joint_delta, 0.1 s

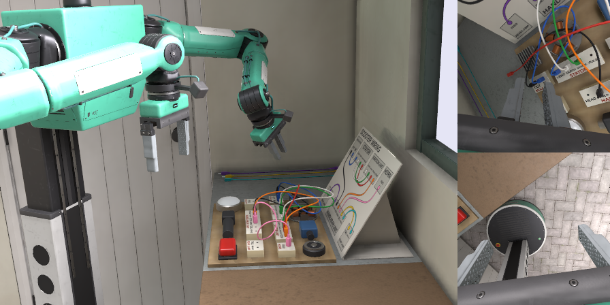R joints 77 57 -73 127 -92 99 -112, 456 -244 376, 0 0 -100, 1 -100 0, 110. L joints 76 60 -106 125 47 -94 53, 463 363 216, 20 45 -87, -28 -82 -49, 24. Torso joints 879. Base. Camera 1026 -1109 671, -43 86 -27, 90 43 -5

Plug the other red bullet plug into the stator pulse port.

R500500500499500500499500 L532543462455542519308500 B500500500
